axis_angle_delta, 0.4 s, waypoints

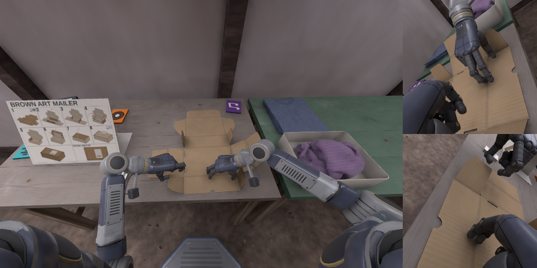R 397 -89 16, 1 1 -100, 12 99 1, 86, tips 15 -4 124, 24 97 125, 6 97 124, -10 40 66, -21 39 60. L 386 113 59, 10 -25 -96, -38 89 -27, 27, tips 17 -19 106, 16 -77 107, 6 -43 74, -10 -40 66, -21 -39 59. Base. Head 0 48. Camera 108 2 623, 67 0 -74, 0 -100 0

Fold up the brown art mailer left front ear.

right position: -0.2 -0.4 -1.5; rotation: -0.53 0.67 0.53 1.2; gripper: 7.1; thumb: 0.1 0.5 0.1; index: 0.0 0.0 0.0; middle: 0.2 -0.1 0.3; ring: 0.0 0.0 -0.1; little: -0.1 0.0 -0.1
left position: 0.0 2.9 -3.4; rotation: 0.86 0.33 0.39 2.0; gripper: 2.8; thumb: 0.0 0.2 0.1; index: 0.0 0.0 0.0; middle: 0.0 0.0 0.0; ring: 0.0 0.0 0.0; little: 0.0 0.0 0.0
base: 0.0 0.0 0.0
head: -0.1 0.0
